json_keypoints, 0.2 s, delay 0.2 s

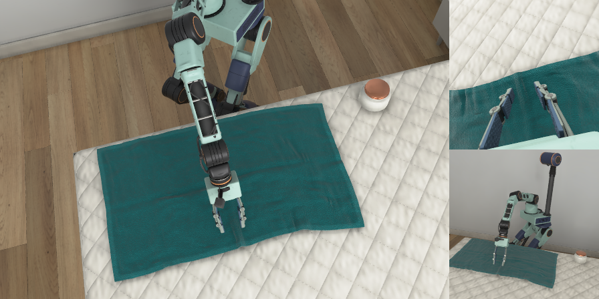R 652 472 691, 30 30 -91, 71 -71 0, 53. Camera 1014 790 2039, -37 -31 -88, -52 85 -8
{"arm": {"points": [616.6, 436.0, 799.6, 626.4, 497.8, 690.9, 678.1, 446.2, 690.7]}}

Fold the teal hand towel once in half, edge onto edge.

{"arm": {"points": [580.9, 441.2, 803.4, 587.6, 500.4, 693.0, 639.8, 449.2, 692.9]}}
